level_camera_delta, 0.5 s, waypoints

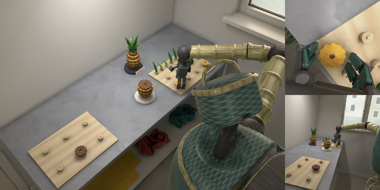R 229 1170 1202, -1 100 -1, 3 1 100, 85. Base. Camera 1997, 0 73 68, 100 1 0

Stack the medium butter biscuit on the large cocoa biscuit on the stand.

R500501500500500500481 B500500500
